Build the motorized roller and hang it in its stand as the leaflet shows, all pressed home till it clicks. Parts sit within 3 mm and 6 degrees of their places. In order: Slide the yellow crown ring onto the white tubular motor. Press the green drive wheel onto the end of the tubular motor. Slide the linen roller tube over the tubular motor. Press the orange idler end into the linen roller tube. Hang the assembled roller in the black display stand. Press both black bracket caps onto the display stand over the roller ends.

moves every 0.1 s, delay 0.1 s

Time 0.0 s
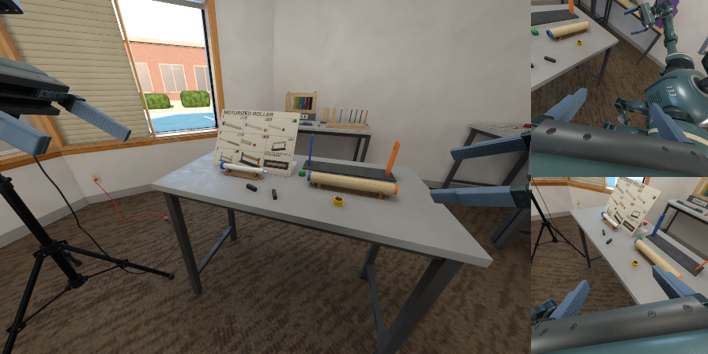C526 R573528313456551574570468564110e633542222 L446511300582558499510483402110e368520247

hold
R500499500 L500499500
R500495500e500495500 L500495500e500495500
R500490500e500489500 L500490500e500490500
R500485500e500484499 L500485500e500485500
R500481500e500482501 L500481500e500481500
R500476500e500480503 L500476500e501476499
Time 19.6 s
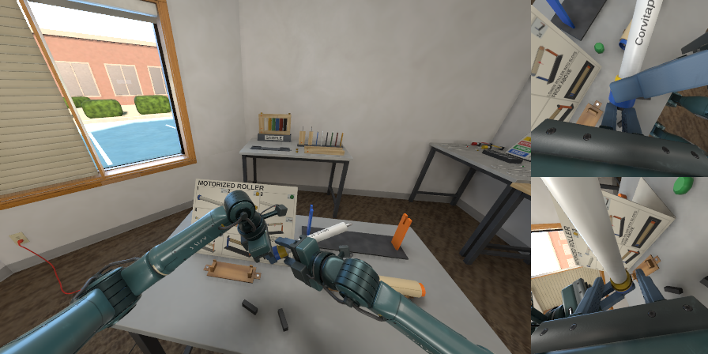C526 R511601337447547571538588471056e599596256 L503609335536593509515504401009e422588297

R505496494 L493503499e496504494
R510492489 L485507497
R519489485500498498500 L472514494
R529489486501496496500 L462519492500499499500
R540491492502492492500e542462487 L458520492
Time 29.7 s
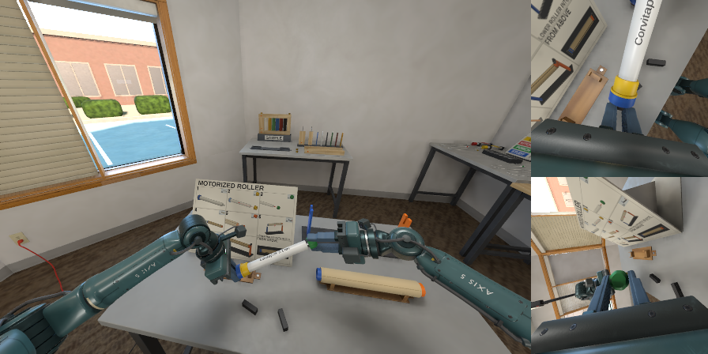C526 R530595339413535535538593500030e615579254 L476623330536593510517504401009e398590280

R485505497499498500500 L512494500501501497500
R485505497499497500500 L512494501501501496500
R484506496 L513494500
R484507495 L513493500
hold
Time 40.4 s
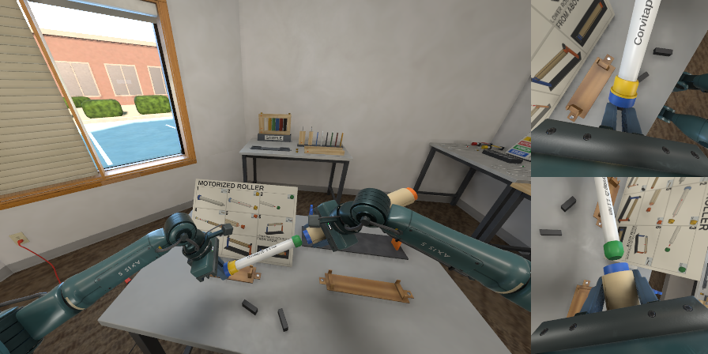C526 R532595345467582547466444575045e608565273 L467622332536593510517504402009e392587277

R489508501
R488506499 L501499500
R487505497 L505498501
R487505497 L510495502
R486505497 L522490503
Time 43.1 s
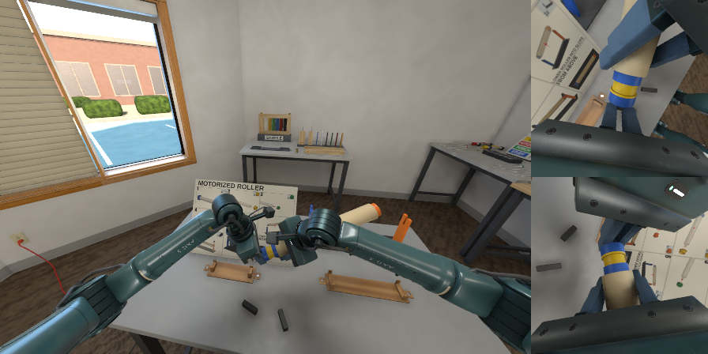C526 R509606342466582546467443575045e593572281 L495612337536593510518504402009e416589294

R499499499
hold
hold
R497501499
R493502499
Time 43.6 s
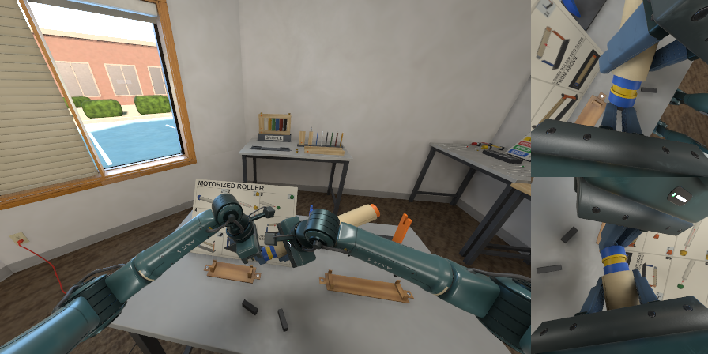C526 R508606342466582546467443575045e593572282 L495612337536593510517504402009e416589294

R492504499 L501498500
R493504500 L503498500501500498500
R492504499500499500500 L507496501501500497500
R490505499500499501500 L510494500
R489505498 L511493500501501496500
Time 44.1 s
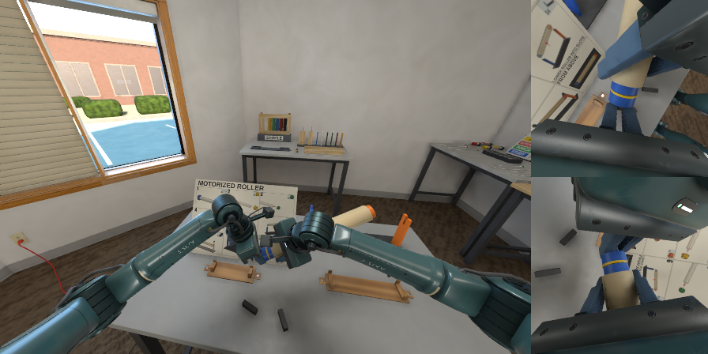C526 R506607342466582547467443575045e591573282 L494613337535593510518504402010e416590294

R488506497 L512493499
hold
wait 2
R493502497 L509493499501501496500
R497500499500499500500 L506495499501501497500
R501499500 L502497500501501498500
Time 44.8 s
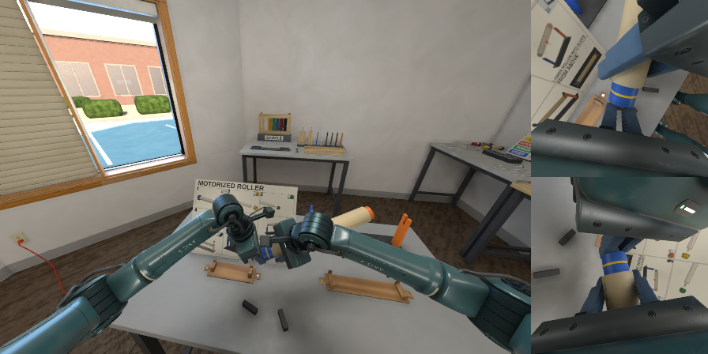C526 R506608343466581547467443575045e591573282 L494613337535593510519504402009e417589294

R503499501 L499500500500501499500
R504498501500500500500
hold
hold
hold
R501499500500500500527
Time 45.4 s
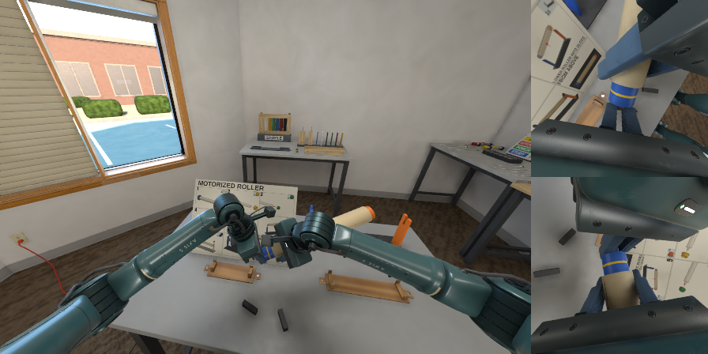C526 R506607343466581547467443575045e591573282 L495613337535593510519504402009e417589294

R500500500
hold
hold
L500498500
hold
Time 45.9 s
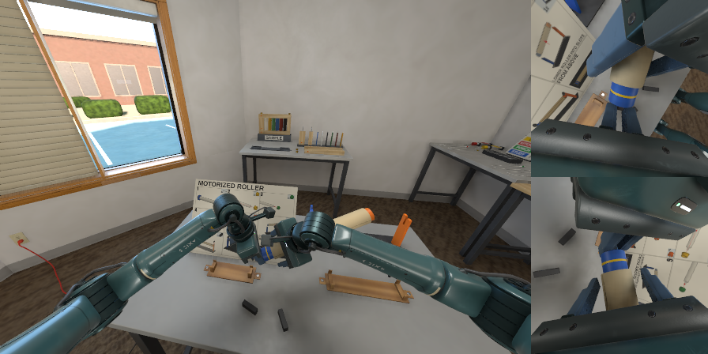C526 R506608343466581547467443575072e591573282 L494613337534594510518504402009e417589294

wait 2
R502494496
R506486492
R510477487
R514473484499501501500
R516477486499506502500
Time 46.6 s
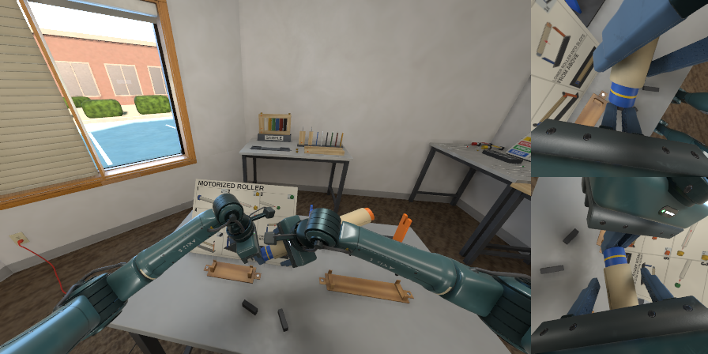C526 R509602340466581547467443575072e594570281 L494613337534594510518504402009e416589294

R518484490498511504500
R518490493497514505500
R519493495497516506500
R520495496497518506500
R520496497496518507500
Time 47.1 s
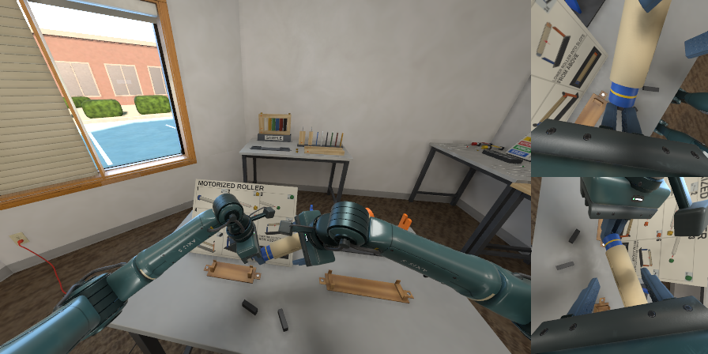C526 R518594334469581550487444582072e601569277 L494613337534594510518504402009e416589294

R519497496496518507500
R519497497497518506500
R520497497497518506500
R520497496497517506500
R520498496496517506500
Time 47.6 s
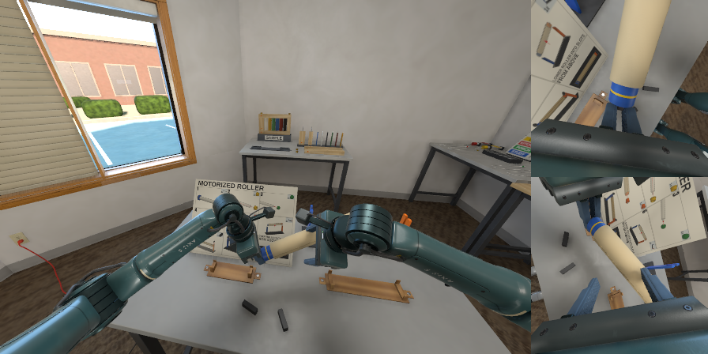C526 R529592333477581555522450584072e606570272 L494613337534594510518504402009e416589294

R519499496496518506500
R519500496497518506500
R520501496497518506500
R520503496497518507500
R520504496497518507500
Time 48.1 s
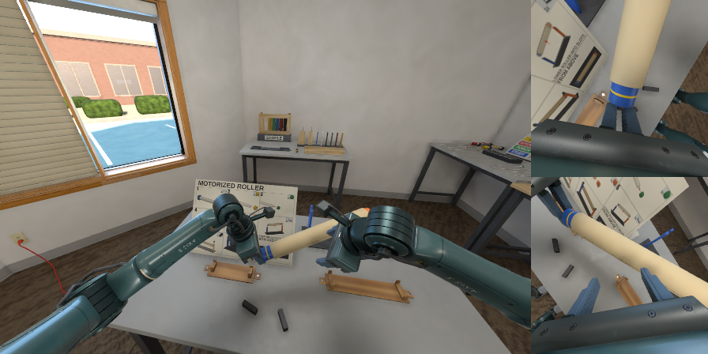C526 R539592330486582556553459574072e610571267 L494613337534594510518504402009e416589294

R519505496497517506500
R519506496496518506500
R519508495496518506500
R520509496497518506500
R520510495497518506500
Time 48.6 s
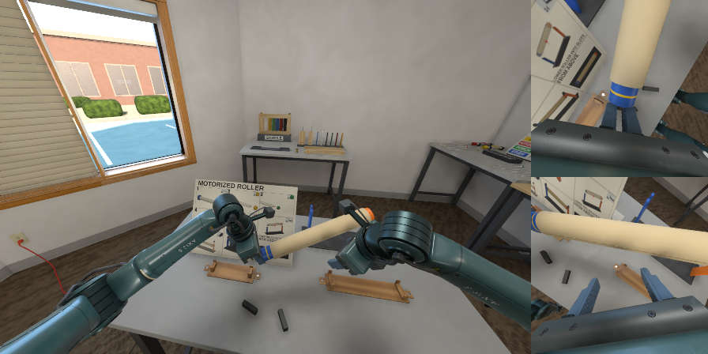C526 R550595328494584554579471554072e614573261 L494613337534594510518504402009e416589294

R519511495497517506500
R519512495497517507500
R519513495496518507500
R520513495496518506500
R519513495497518506500
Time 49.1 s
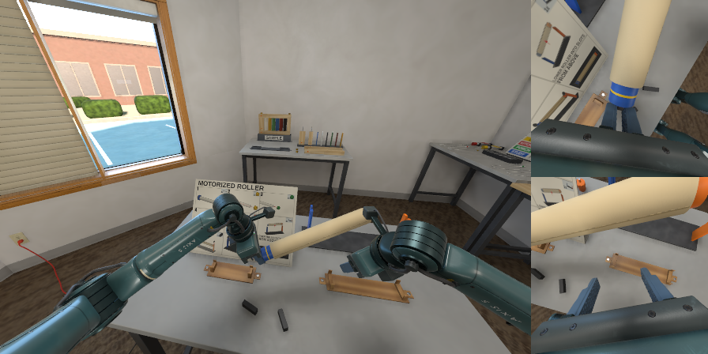C526 R560601326501587550595484526072e617575254 L494613337534594510518504402009e416589294

R519513495497518506500
R519512496497517506500
R517511496497516506500
R515510496497514505500
R511507497498510504500
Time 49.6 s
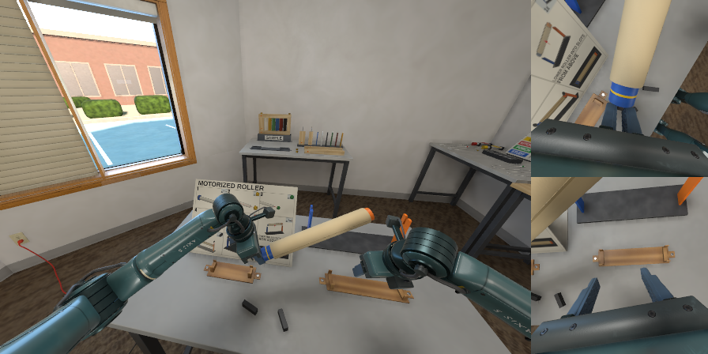C526 R570607323506590544600496495072e619577248 L494613337534594510518504402009e416589294

R508505498499507502500
R505503498499505501500
hold
hold
hold
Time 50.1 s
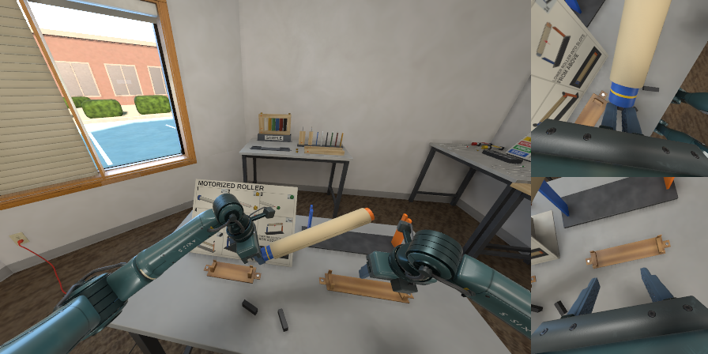C526 R574610322507591541598500483072e620577246 L494613337534594510518504402009e416589294

B499499502
B499498506
B499497513
B499495520
R500500500 B499493527
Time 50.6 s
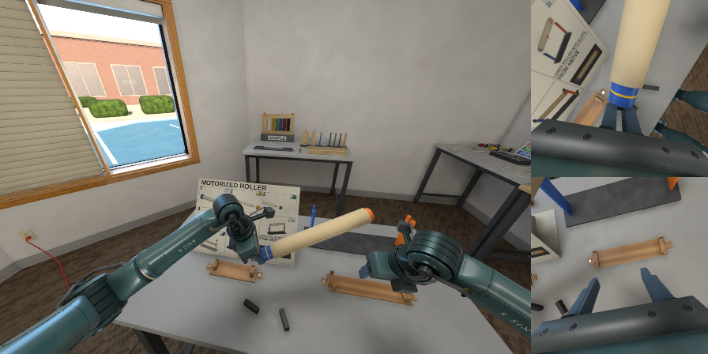C526 R574610322507591541599500483072e620577245 L494613337534594510518504402009e417589295

B499491533
B498489540
B498488547
L500498499501500497500 B498486552
B497485557
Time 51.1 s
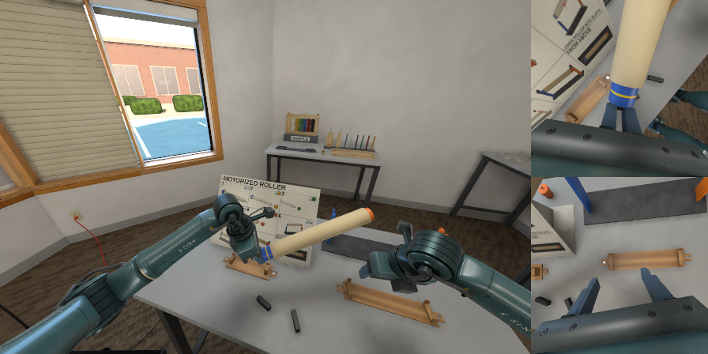C526 R574610322507591541599500483072e620577244 L494613337534593510518504402009e417589296

B497484562
L501498500 B497483568
B497481572
B497480575
B497479578
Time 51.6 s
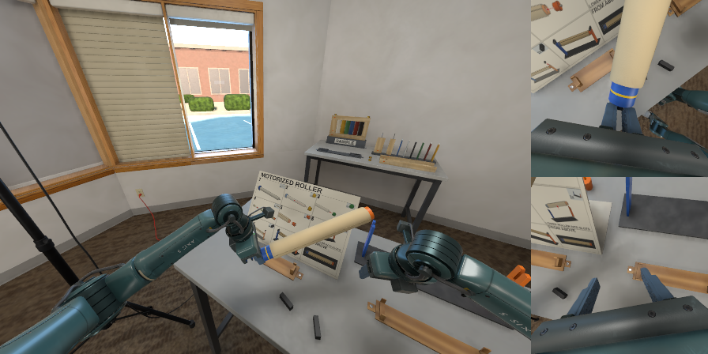C526 R574610322507591540599500483072e620577243 L494613337535593510518504402009e417589296

B497479581
B497478584
B497478585
B497477586
B497477587
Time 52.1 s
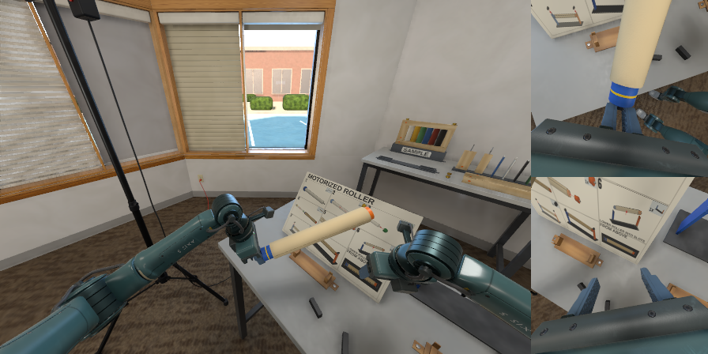C526 R574610322507591540599500483072e620577243 L494613337535593510518504402009e417589297

B497477587
B497478586
B497478584
B497478583
B497479580
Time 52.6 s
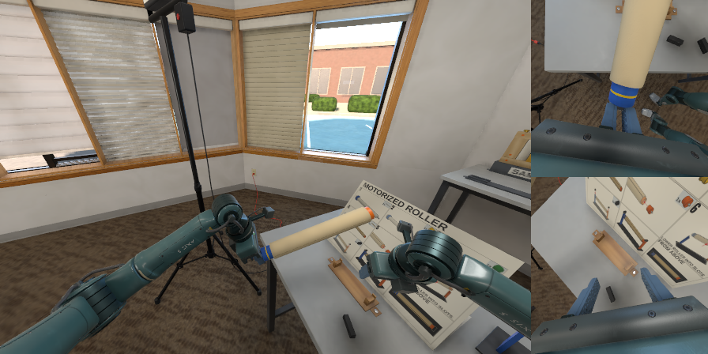C526 R574610322507591540599500483072e620577243 L494613337535593510518504402009e417589297

B497480577
B497480574
B497481570
B498483566
B498484561
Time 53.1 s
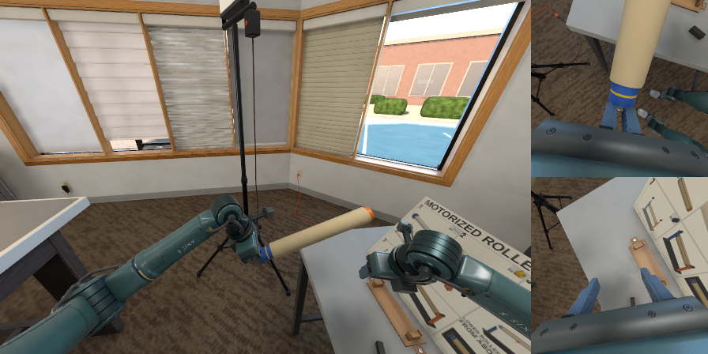C526 R574610322507591541599500483072e620577244 L494613337535593510518504402009e417589296

B498485556
B497487550
B498489544
B498490538
B499492531
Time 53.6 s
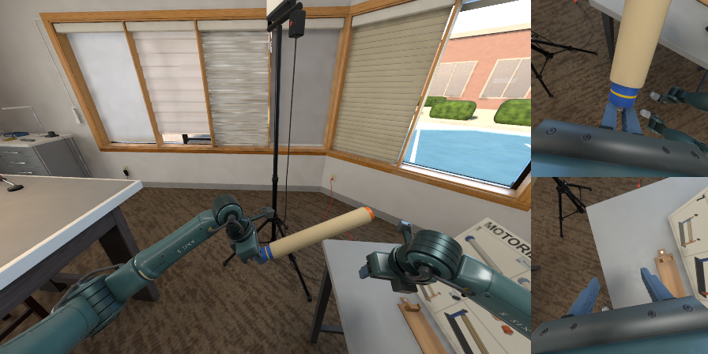C526 R574610322507591541599500483072e620577245 L494613337535593510518504402009e417589295

B499494524
B499496518
B499497511
hold
hold
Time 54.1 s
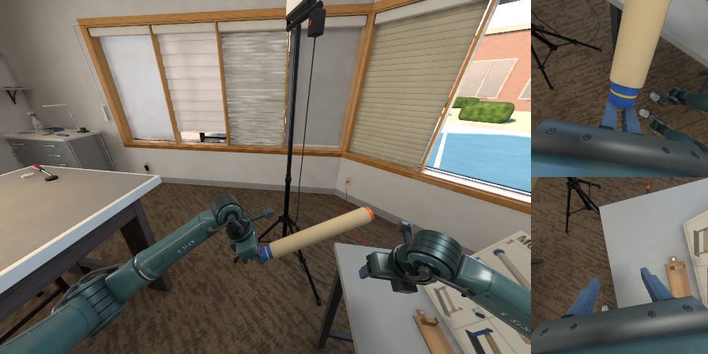C526 R574610322507591541599500483072e620577246 L494613337535593510518504402009e416589294

hold
hold
R506496496500499500462
R514492492500498500500
R525485486500497500500
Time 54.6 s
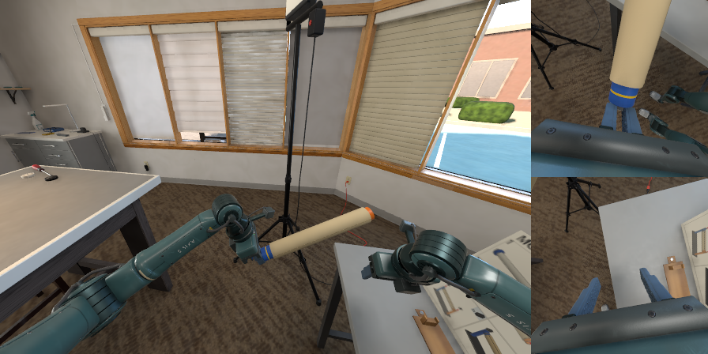C526 R576609321507591541599500484065e621576245 L494613337535593510518504402009e416589294

R534480481500496500500
R540476477500495500500
R542475475499494500500
R543475475499494500500
R543475476499495500500
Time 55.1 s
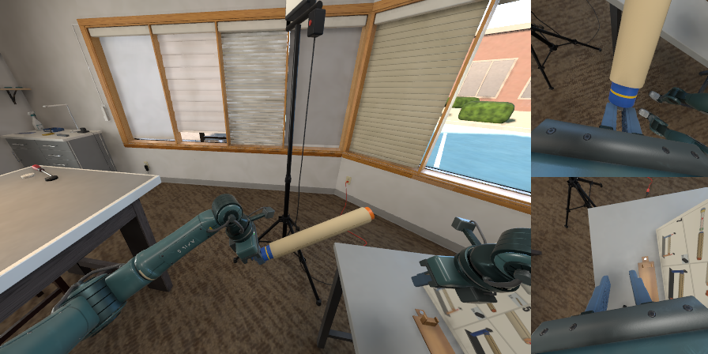C526 R595598310503591541600500493034e631559226 L494613337535593510518504402009e416589294

R543475476500495500500
R543475475500494500500
R544475475500495500500e486447460
R545475475500495500500
R545477474499494500500 L500499500
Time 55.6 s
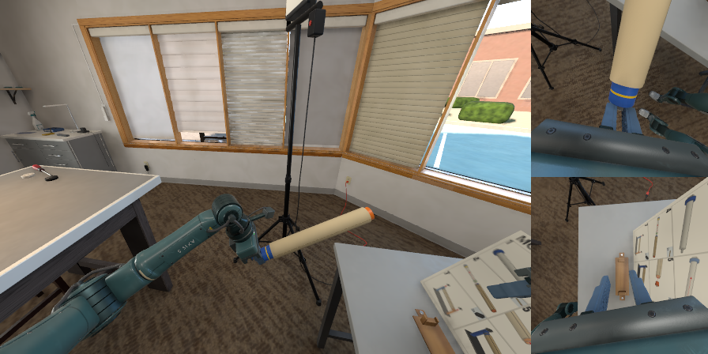C526 R618584297499591541600500502034e630527203 L494613337535593510518504402009e416589294

R544479474499494500500
R544480473499494500500
R545482473500493500500
R546486472500493500500
R546489471499493499500
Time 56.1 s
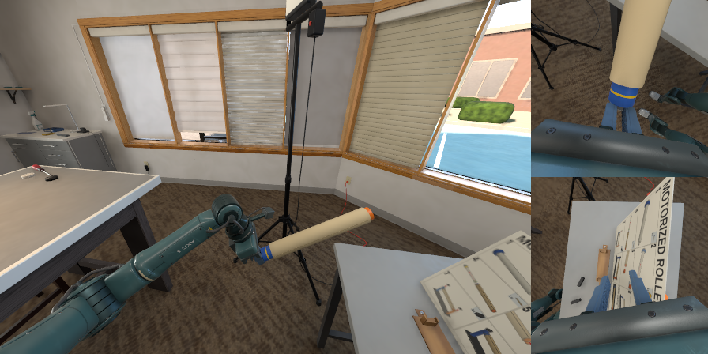C526 R641573283494591541599501514034e623518190 L494613337535593510518504402009e416589294

R546492470499493499500
R546493470499492499500
R546495469499492500500
R545497470499493500500
R540503474500494499500
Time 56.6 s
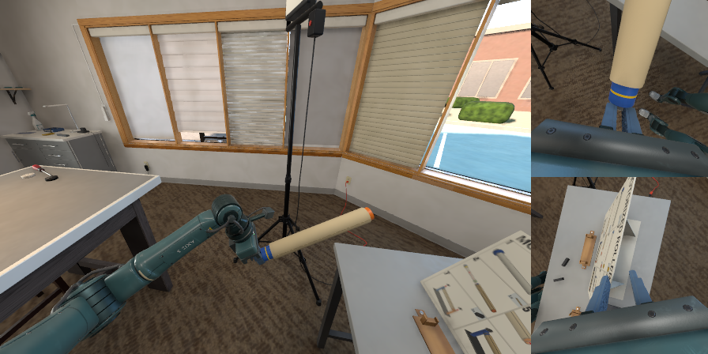C526 R666569267488592539596501527034e623521188 L494613337535593510518504402009e416589294

R532509479500495499500
R520514487499497499500
R510516494499498500500
R503512498
R500507499
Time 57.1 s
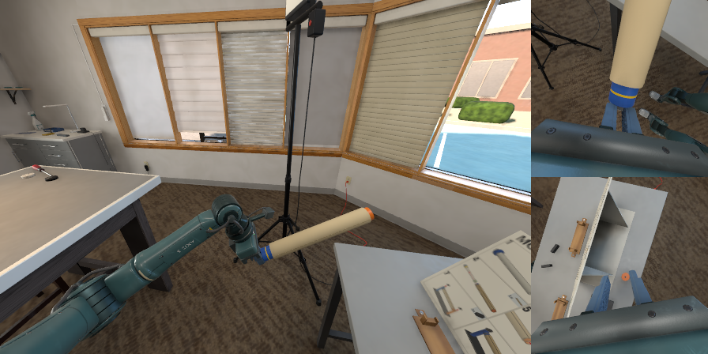C526 R677575259486592537594501534034e626525192 L494613337535593510518504402009e416589294

hold
hold
hold
hold
R500507499
R500515499
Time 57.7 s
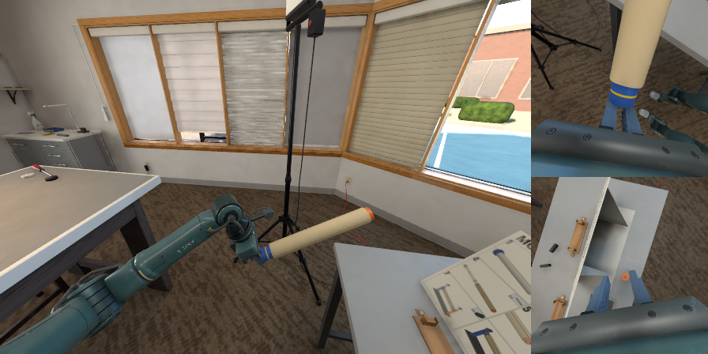C526 R677576259486592537594501534034e626526192 L494613337535593510518504402009e416589294

R501528498
R501539497
R501545496
R501547496
R500548496
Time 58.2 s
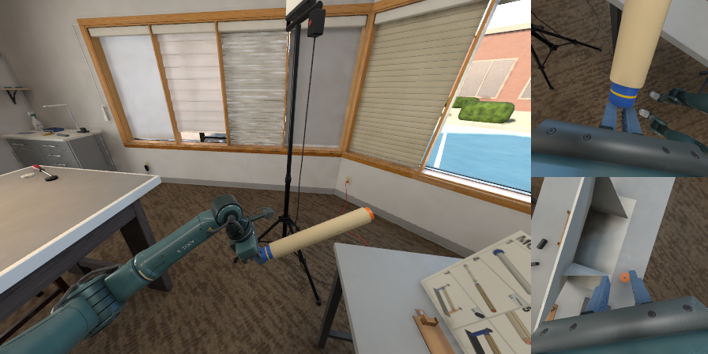C526 R678595258486592537594501534034e627528193 L494613337535593510518504402009e416589294

R500548496
R501548496
R501547496
R501543496499501500500
R501537496
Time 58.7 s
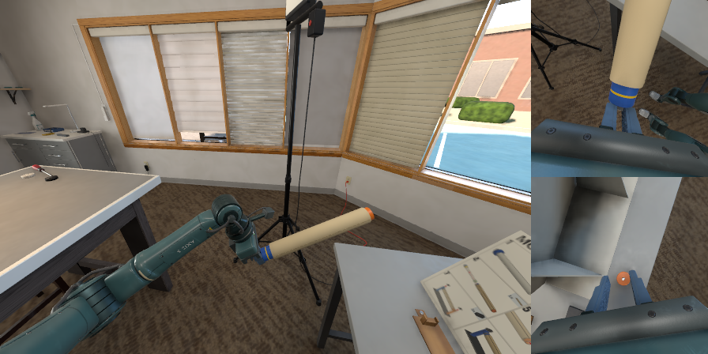C526 R678620256486592537594501534034e629535199 L494613337535593510518504402009e416589294

R501528497
R500519498
R500511499
R500505499
R500502499
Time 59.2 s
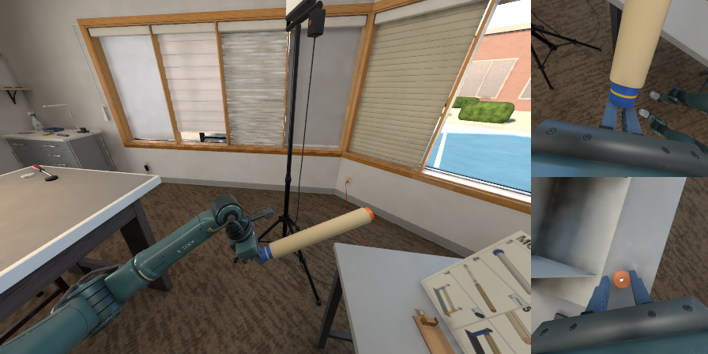C526 R679632255486592537594501533034e631540204 L494613337535593510518504402009e416589294

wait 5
R500499501
hold
hold
R499500500
hold
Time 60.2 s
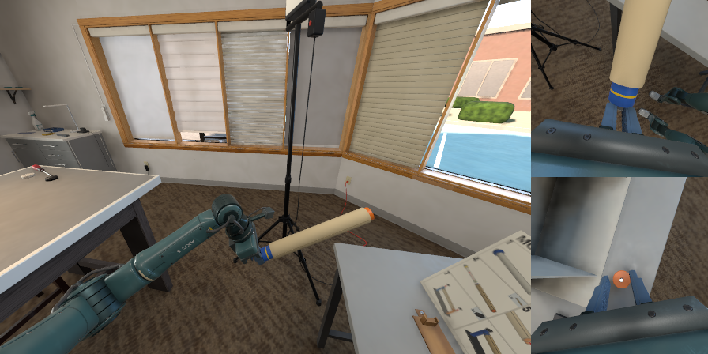C526 R679632256486592537594501533034e631540204 L494613337535593510518504402009e416589294

R500501500
R500505499
R500510499
R500514500500499500500
R500517500
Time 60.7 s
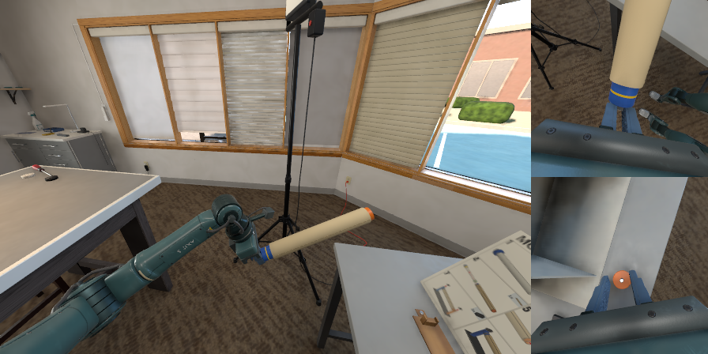C526 R679634256486592537594501533034e632541205 L494613337535593510518504402009e416589294

R500514499
R500509499
R500504500
hold
hold
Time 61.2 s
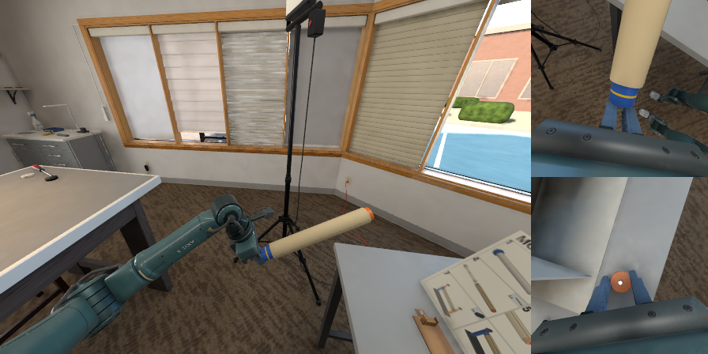C526 R679640256486592537594501534034e632544209 L494613337535593510518504402009e416589294

R500501500500500500466
hold
hold
hold
hold
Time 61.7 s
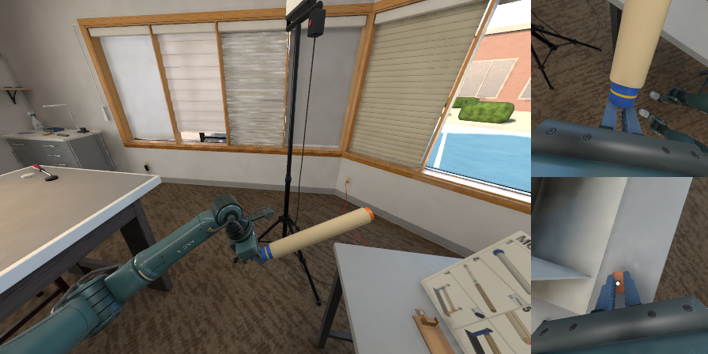C526 R679640256486592537594500534010e632544209 L494613337535593510518504402009e416589294

hold
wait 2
R499494500500499501500
R499484500500498502500
R499467500500498503500
R498454500500497504500
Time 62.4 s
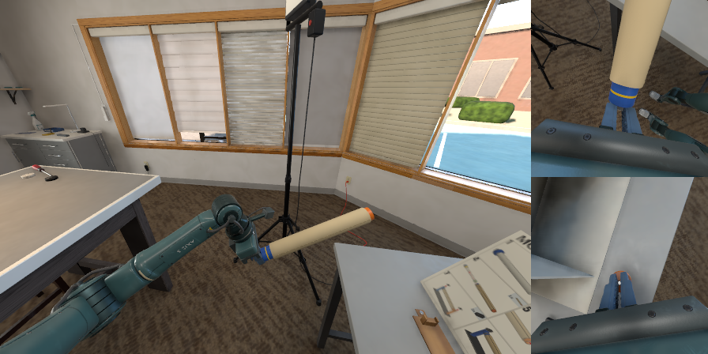C526 R678637256485592537594502535006e632543207 L494613337535593510518504402009e416589294

R499446500500496505500e496489482
R499444501500495506500
R499444500500495506500
R498444499500495505500
R498444500500495505500
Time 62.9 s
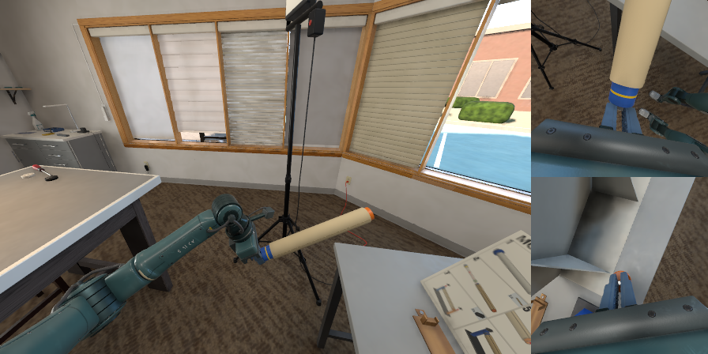C526 R678609255474590535590510542006e630537200 L494613337535593510518504402009e416589294

R498443501500495506500
R498444502500495506500
R497445502500496506500
R492448506500497506500
R485454511499497506500
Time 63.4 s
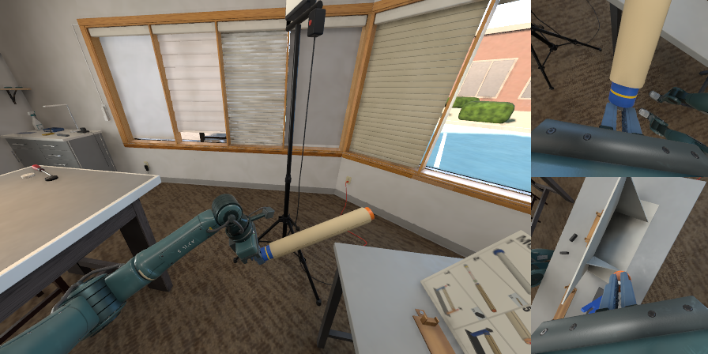C526 R676579255463587532585518549006e631536202 L494613337535593510518504402009e416589294

R476467520499499506500
R467480529499501506500
R461493534498503506500
R458503536498504506500
R456508537498504505500
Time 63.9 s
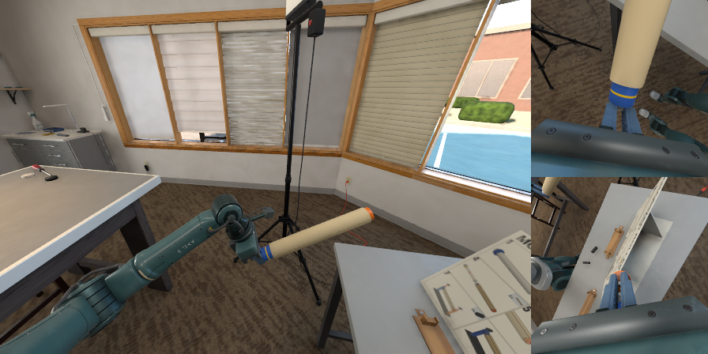C526 R663564267454584530583528548006e631536205 L494613337535593510518504402009e416589294

R456509537498504505500
R456510536498505504500
R456513534499506503500
R455517531499507500500
R455520528499508498500
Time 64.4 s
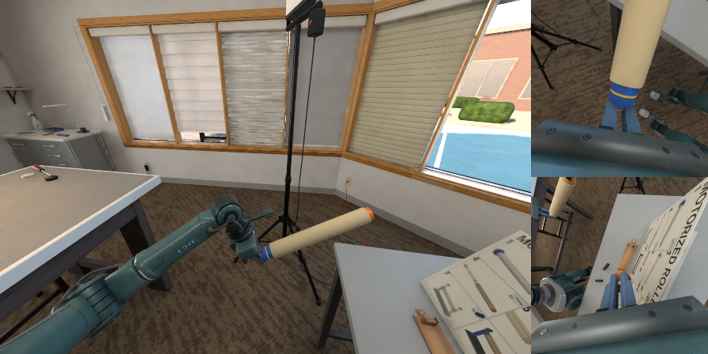C526 R640569285451582530584536540006e631536204 L494613337535593510518504402009e416589294

R456523526500510496500e500501498
R457525524500511495500e501505501
R457526523500511494500e501504505
R457528521500510493500
R457529519500511492500
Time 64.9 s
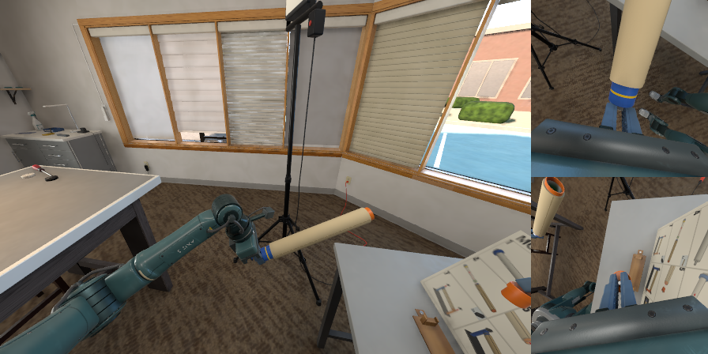C526 R617581299464586536593529523006e631537205 L494613337535593510518504402009e416589294

R457528519500511492500
R458528518500511492500
R458529518499512492500
R459529518499512492500
R460528519500512492500
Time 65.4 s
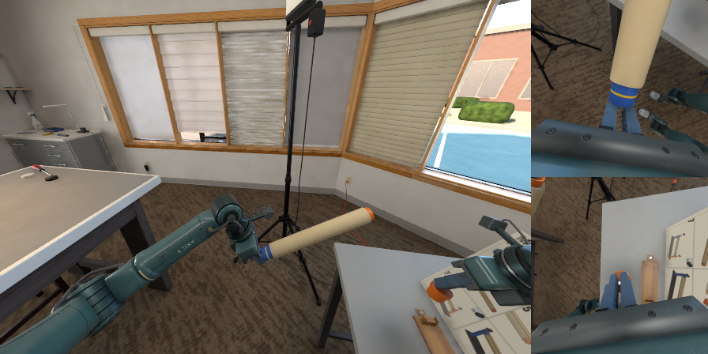C526 R595597309485590540599515504006e633546218 L494613337535593510518504402009e416589294

R463525517500511492500e489532550
R468521514500509493500
R476515511501507495500
R483511507500505496500
R490507504500503498500
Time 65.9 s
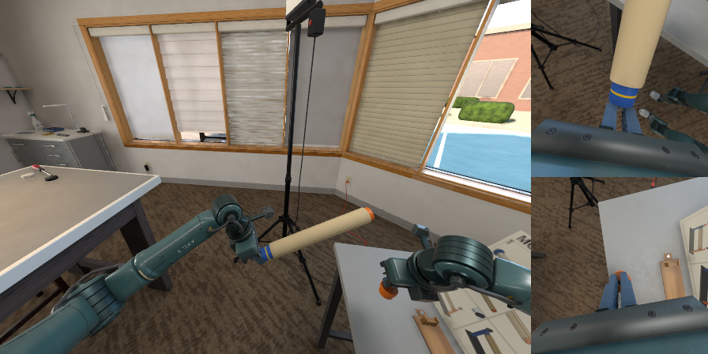C526 R577609318504591541599502486006e627562242 L494613337535593510518504402009e416589294

R495504502
R499501501500501500500
R500500500
hold
hold
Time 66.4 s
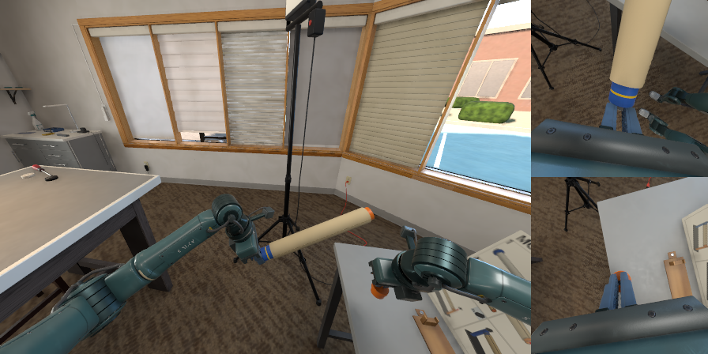C526 R574611319507591540598500483006e625565246 L494613337535593510518504402009e416589294

B500500497
B499502489
B498504476
B497506463
B496507451
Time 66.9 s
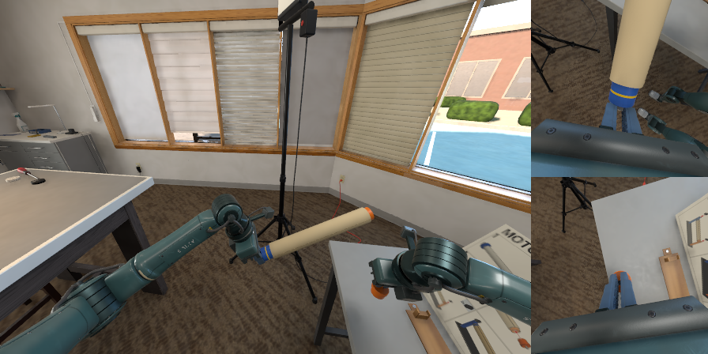C526 R574611319507591540599500483006e625565248 L494613337535593510518504402009e415589293

B495509441
B495510433
B495512428
B495512424
B494512422
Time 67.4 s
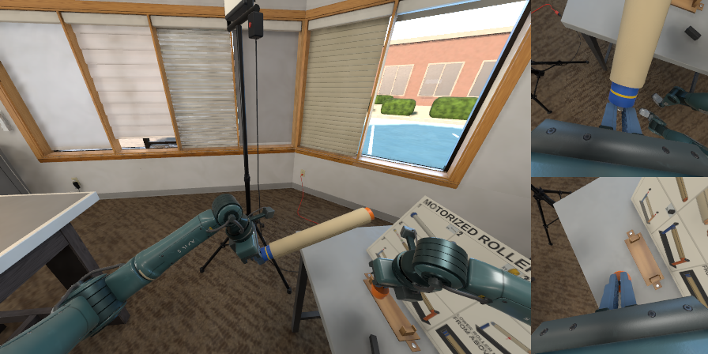C526 R574611319507591540599500483006e625565249 L494613337535593510518504402009e414589292

B494512422
B494512425
B495511431
B496509438
B496508447
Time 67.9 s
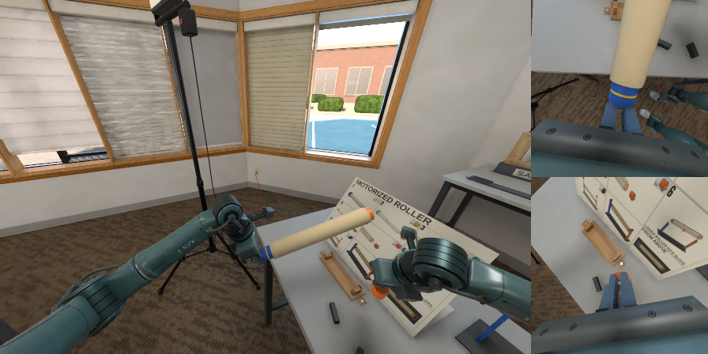C526 R574611319507591540599500483006e625565249 L494613337535593510518504402009e415589292

B497507457
B497505469
R499499500 B499502482
B499501492
B500500491
